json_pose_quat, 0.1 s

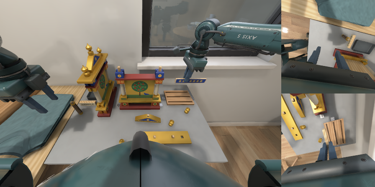R 498 -232 204, 0 1 -100, 100 0 0, 7. L 317 328 231, 0 0 -100, 100 1 0, 48. Base. Head 0 46. Camera 110 0 492, 70 0 -72, 0 -100 0
{"right": {"position": [0.498, -0.232, 0.204], "rotation": [0.001, -0.706, -0.708, -0.004], "gripper": 0.007}, "left": {"position": [0.317, 0.328, 0.231], "rotation": [0.000, -0.702, -0.712, 0.002], "gripper": 0.048}, "base": [0.000, 0.000, 0.000], "head": [-0.001, 0.798]}

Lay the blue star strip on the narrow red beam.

{"right": {"position": [0.492, -0.223, 0.255], "rotation": [0.002, -0.706, -0.708, -0.002], "gripper": 0.000}}
